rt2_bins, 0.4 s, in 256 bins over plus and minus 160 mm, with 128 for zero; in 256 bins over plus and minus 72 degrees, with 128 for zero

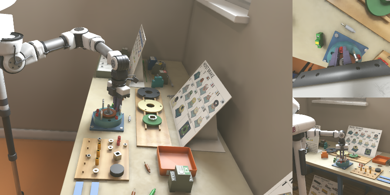R 723 -76 63, 0 0 -100, 63 -78 0, 12. Base. Camera 692 -1167 684, 13 88 -45, 99 -9 11

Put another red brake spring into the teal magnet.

0 128 128 126 128 128 128 193 128 128 128
